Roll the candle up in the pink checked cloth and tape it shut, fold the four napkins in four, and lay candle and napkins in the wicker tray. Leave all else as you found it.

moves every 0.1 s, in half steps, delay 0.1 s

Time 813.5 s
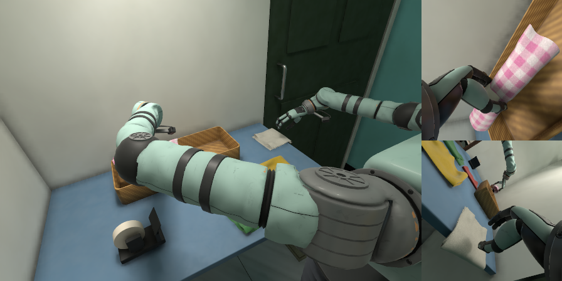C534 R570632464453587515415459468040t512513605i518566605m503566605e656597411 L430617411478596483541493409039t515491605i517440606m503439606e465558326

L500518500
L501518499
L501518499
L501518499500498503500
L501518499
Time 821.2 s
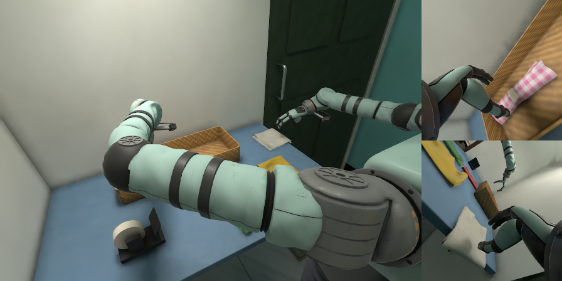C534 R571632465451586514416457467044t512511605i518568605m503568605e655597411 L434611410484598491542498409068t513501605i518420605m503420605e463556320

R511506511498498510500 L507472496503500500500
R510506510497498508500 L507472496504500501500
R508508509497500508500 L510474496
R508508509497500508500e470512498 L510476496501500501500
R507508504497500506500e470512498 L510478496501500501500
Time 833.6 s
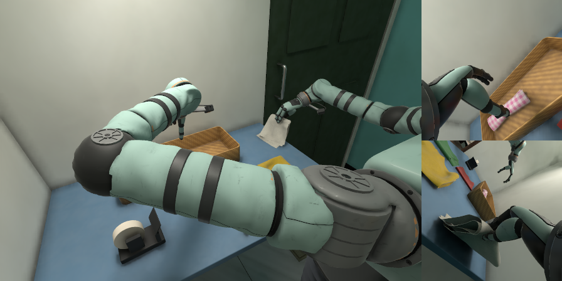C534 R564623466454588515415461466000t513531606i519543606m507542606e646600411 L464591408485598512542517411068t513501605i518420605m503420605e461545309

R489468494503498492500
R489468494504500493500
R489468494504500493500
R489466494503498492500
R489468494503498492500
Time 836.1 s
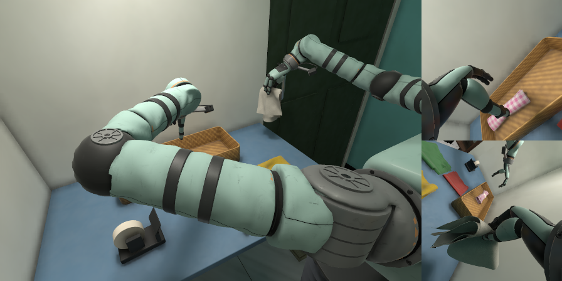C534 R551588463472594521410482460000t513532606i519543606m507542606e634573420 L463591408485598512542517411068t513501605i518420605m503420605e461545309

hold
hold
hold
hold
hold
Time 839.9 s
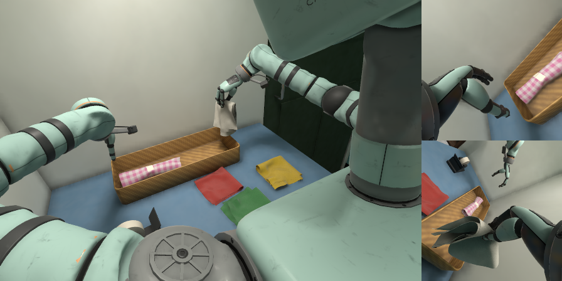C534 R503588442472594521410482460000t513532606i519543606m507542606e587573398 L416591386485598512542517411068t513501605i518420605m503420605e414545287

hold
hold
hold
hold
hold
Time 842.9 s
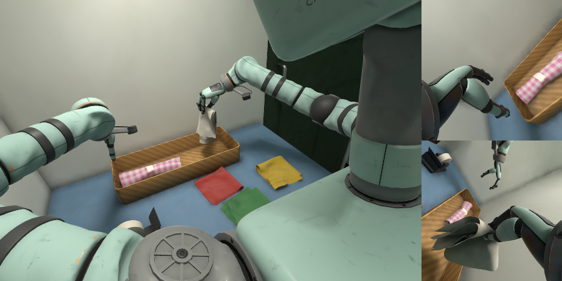C534 R484590434460590518411467467000t513532606i519543606m507542606e578578396 L416591386485598512542517411068t513501605i518420605m503420605e414545287

R469508485498504510500
R469510485497504508500
R471512487497506508500
R471514487498506510500
R472516485498504510500
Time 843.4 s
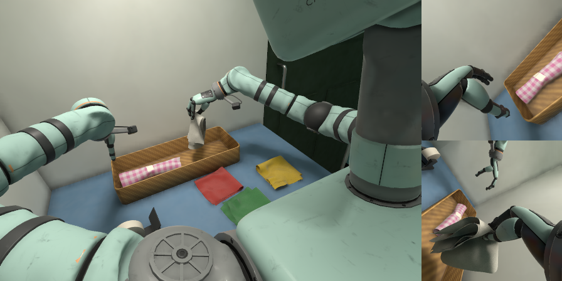C534 R475593431454587517413459472000t513532606i519543606m507542606e574583394 L416591386485598512542517411068t513501605i518420605m503420605e414545287

R473518487497504508500
R473518487497504508500
R476518487498504510500
R478520488500502508500
R479522490498502507500
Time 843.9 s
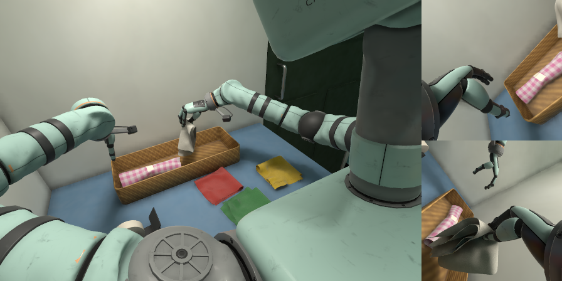C534 R466599427447583517416451476000t513532606i519543606m507542606e569589390 L416591386485598512542517411068t513501605i518420605m503420605e414545287

R482522490497502506500
R489518491499502504500
R494512494501502504500
R499504496
hold
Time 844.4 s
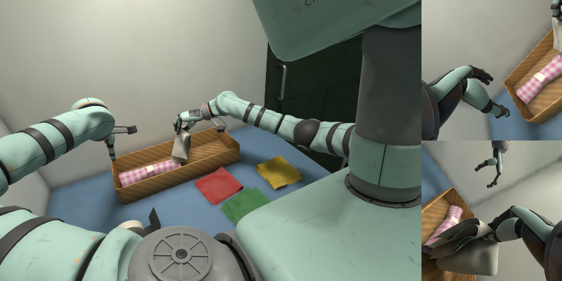C534 R461605426443581517418447478000t513532606i519543606m507542606e566593387 L416591386485598512542517411068t513501605i518420605m503420605e414545287

hold
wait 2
R503496497499500501500
R503498497
R503504497500500500500
R506508497
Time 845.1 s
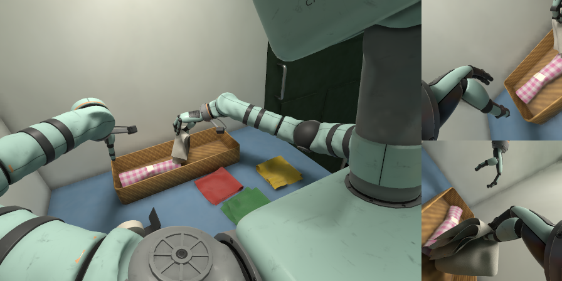C534 R461606425443580517418447478000t513532606i519543606m507542606e565593387 L416591386485598512542517411068t513501605i518420605m503420605e414545287

R507514496
R509516497
R509516497
R509518497
R510518499
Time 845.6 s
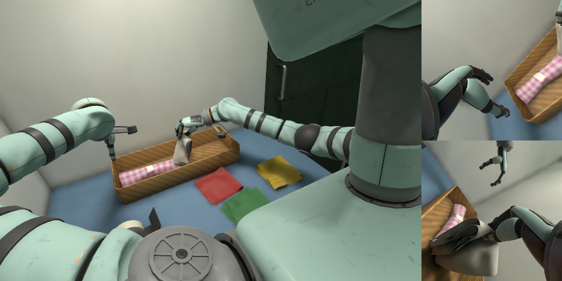C534 R462611425443580517418447478000t513532606i519543606m507542606e566596386 L416591386485598512542517411068t513501605i518420605m503420605e414545287

R511516500
R514514500500500497500
R516514502
R517514503501500496500
R517512503501500496500
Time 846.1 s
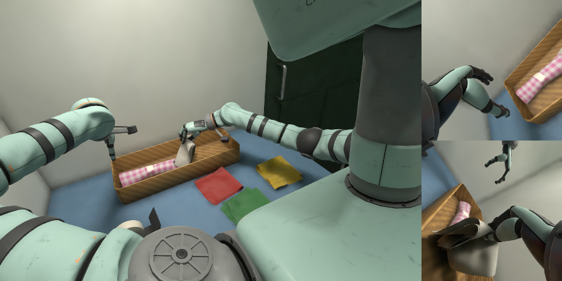C534 R465616426444581517417448478000t513532606i519543606m507542606e568598385 L416591386485598512542517411068t513501605i518420605m503420605e414545287

R517510503501500496500
R518510505503500494500
R521510505502498493500
R521508505502498493500
R520508506502500493500
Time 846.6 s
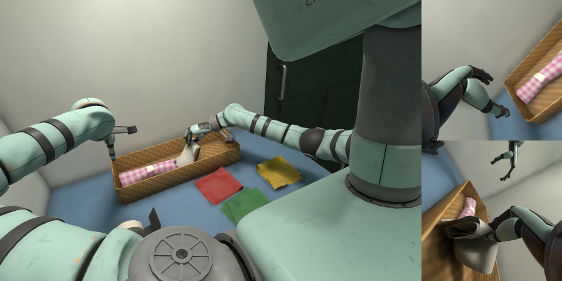C534 R469620428449584518415453476000t513532606i519543606m507542606e570599385 L416591386485598512542517411068t513501605i518420605m503420605e414545287

R520508506502500493500
R520506506503498492500
R518506505502498490500
R518508505502498490500
R520508506504498490500
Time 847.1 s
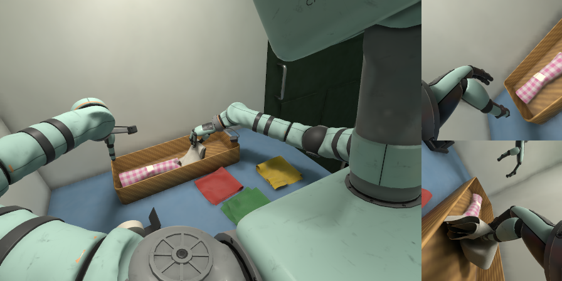C534 R474624430456588519412461475000t513532606i519543606m507542606e572598387 L416591386485598512542517411068t513501605i518420605m503420605e414545287

R520508506504500490500
R518508505503500489500
R518508505502498490500
R518508505502498490500
R518510505503500489500
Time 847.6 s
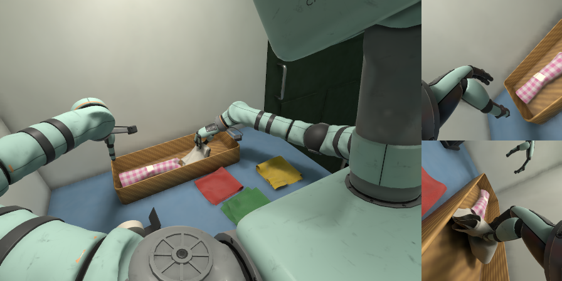C534 R479627432464591521409470472000t513532606i519543606m507542606e574597388 L416591386485598512542517411068t513501605i518420605m503420605e414545287

R518510505504500490500
R518510505504498490500e500488506
R517510506503498489500
R517510506503500489500
R515510504503500489500
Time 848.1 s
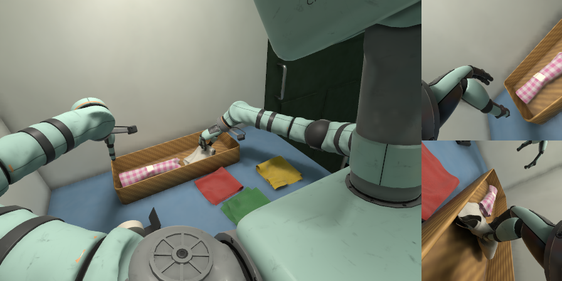C534 R484631434474593524406481471000t513532606i519543606m507542606e575595389 L416591386485598512542517411068t513501605i518420605m503420605e414545287

R515510504504498490500
R517512503504498490500
R517512503503498489500
R515512504503498489500
R514512503503498492500
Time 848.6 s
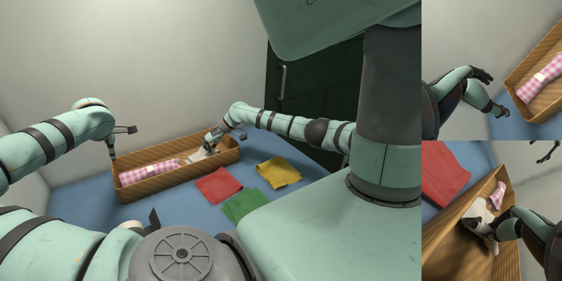C534 R488636436483595527405492469000t513532606i519543606m507542606e575594390 L416591386485598512542517411068t513501605i518420605m503420605e414545287

R513510502503500492500
R510506502502500493500
R507502502501498496500
hold
hold
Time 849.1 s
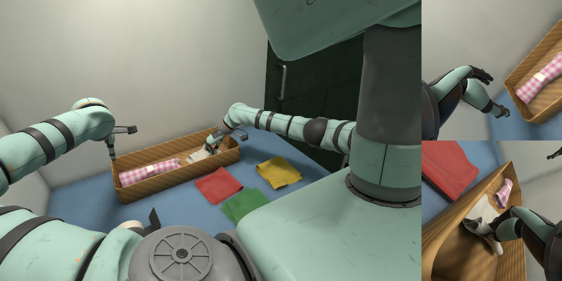C534 R490639437488595529406498467000t513532606i519543606m507542606e574593390 L416591386485598512542517411068t513501605i518420605m503420605e414545287

hold
Rt502523491i497487494m497493496
R504496499t500506497i499502500m497504499
Rt500485499i500519501m498520500
Rt500477499i500524500m498528501
Rt500476499i499522499m499522499
Rt500486499m499511498
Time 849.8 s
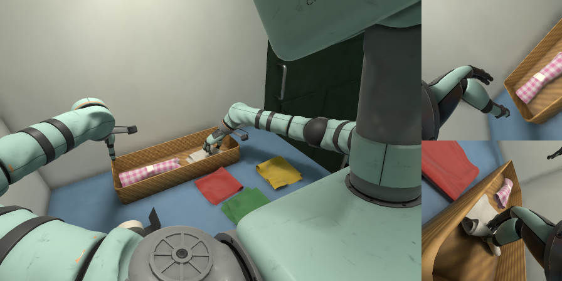C534 R490638437488595529406498467022t513523605i519557607m504558607e574593390 L416591386485598512542517411068t513501605i518420605m503420605e414545287

Rt500495499
Rt500499500
hold
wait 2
R504496499
hold
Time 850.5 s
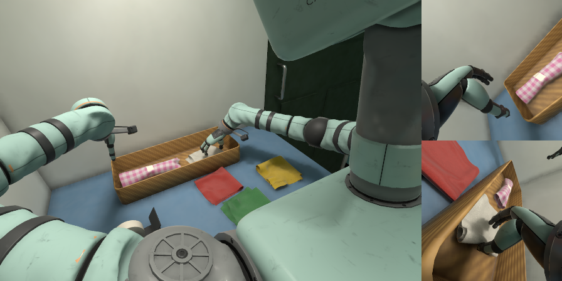C534 R490638437488595529406498467047t512509605i518569605m503569605e574593390 L416591386485598512542517411068t513501605i518420605m503420605e414545287

R506496497
R507496499
hold
R504496499
R504496499
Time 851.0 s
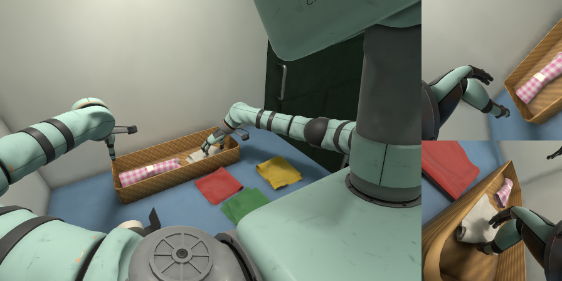C534 R491638437488595529406498467047t512509605i518569605m503569605e575593390 L416591386485598512542517411068t513501605i518420605m503420605e414545287

R504496499
R504496499
R504496499
R504496499
hold
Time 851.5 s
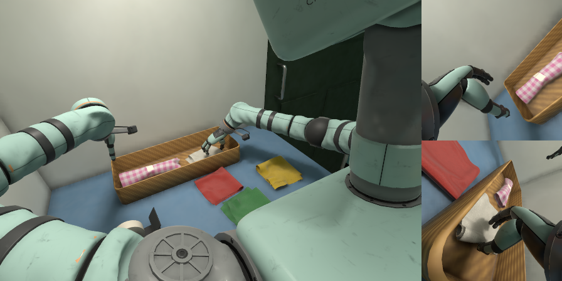C534 R491638438488595529406498467047t512509605i518569605m503569605e575593390 L416591386485598512542517411068t513501605i518420605m503420605e414545287

hold
R506490497
R506482497
R507474499500498503500
R507468499
R507464496500498503500
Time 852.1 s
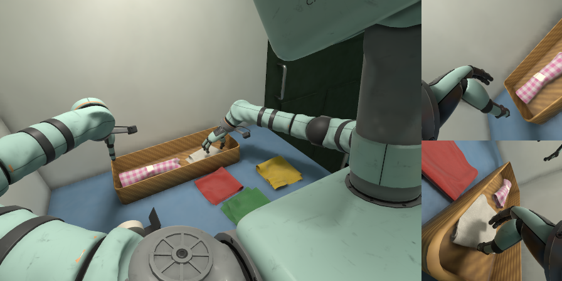C534 R492635438487595528406497467047t512509605i518569605m503569605e576592391 L416591386485598512542517411068t513501605i518420605m503420605e414545287

R506462494497498503500
R504462496497498503500
R504464496497498503500
R504464493497498503500
R506464492497498503500
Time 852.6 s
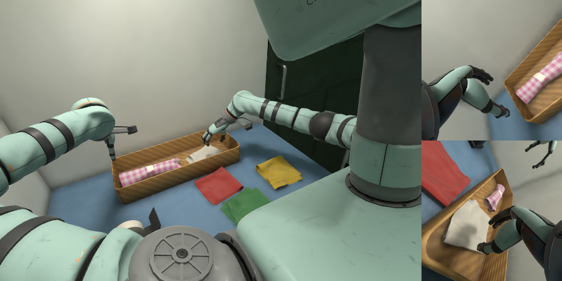C534 R493626437485595527406495465047t512509605i518569605m503569605e579589393 L416591386485598512542517411068t513501605i518420605m503420605e414545287

R506462492497498503500
R503462492494496503500
R503464492494498503500
R503468492496498501500
R503474492496498501500
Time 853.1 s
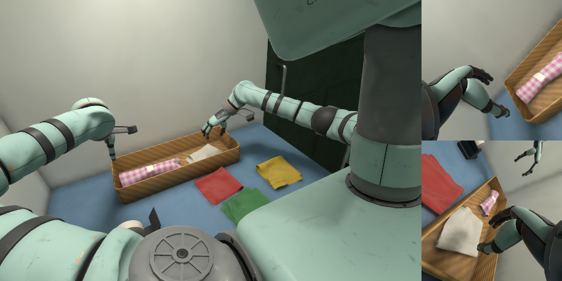C534 R493617435482596523407491463047t512509605i518569605m503569605e581586394 L416591386485598512542517411068t513501605i518420605m503420605e414545287

R504480493
R503488494499500501500
hold
hold
hold
R509496489t500499500i500502500m500502500
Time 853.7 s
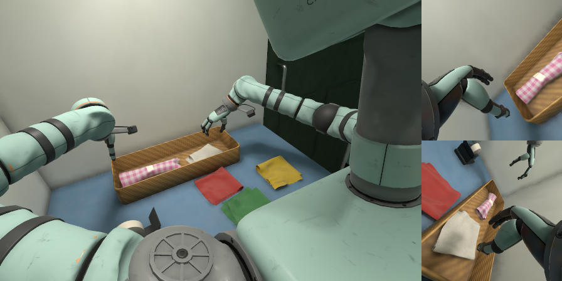C534 R493613434481596520408489463047t512509605i518569605m503569605e581585395 L416591386485598512542517411068t513501605i518420605m503420605e414545287

R516496476497498500500
R523496466494496500500
R529496458494496500500t500499500
R533498454493496498500
R533498451493496498500
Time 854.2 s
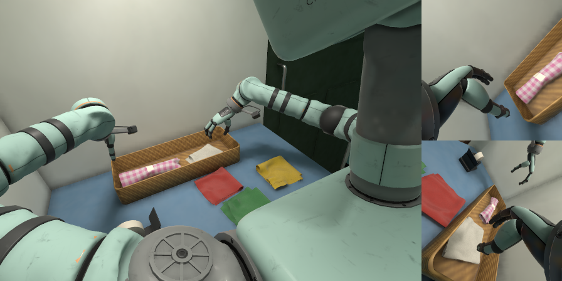C534 R498613427481597517408489461049t512509605i518571605m503571605e588587395 L416591386485598512542517411068t513501605i518420605m503420605e414545287

R533498451493496498500
R533500451492496500500
R535502452492496500500
R535504452492496500500
R535510452492494500500
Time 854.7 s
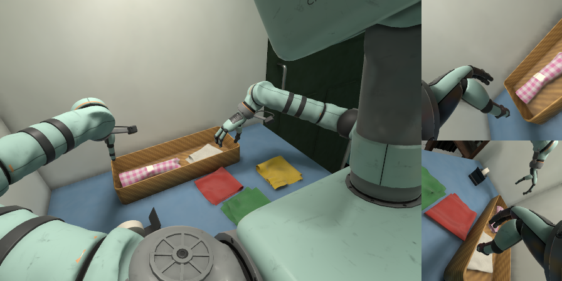C534 R507613413481598511410487459050t512508605i518571605m503571605e600590393 L416591386485598512542517411068t513501605i518420605m503420605e414545287

R535514452492494500500
R535516452490496498500
R536518454490496498500
R535520455492496500500
R533520454492494500500
